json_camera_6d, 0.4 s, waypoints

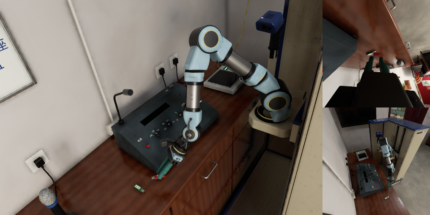R -6 288 1076, -53 78 33, 15 47 -87, 18. Camera 954, -15 -79 -60
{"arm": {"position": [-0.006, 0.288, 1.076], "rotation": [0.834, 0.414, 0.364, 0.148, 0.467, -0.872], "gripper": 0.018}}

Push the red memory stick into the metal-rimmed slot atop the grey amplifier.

{"arm": {"position": [0.008, 0.238, 1.060], "rotation": [0.792, 0.607, -0.063, -0.298, 0.294, -0.908], "gripper": 0.000}}
